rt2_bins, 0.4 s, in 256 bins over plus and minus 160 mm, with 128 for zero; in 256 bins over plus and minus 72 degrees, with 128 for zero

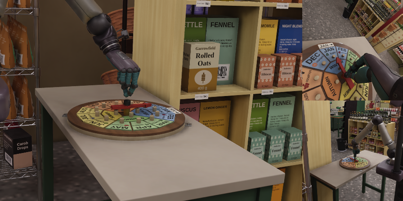R 522 23 94, 0 0 -100, 50 -87 0, 0, tips 15 41 124, 24 49 125, 6 49 125, -10 41 60, -21 41 54. Base. Camera 14 -1238 437, 41 87 -26, 91 -41 5

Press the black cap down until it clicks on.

0 127 127 135 128 128 128 254 128 132 126 128 127 127 128 127 127 128 129 127 127 129 127 128 128 128
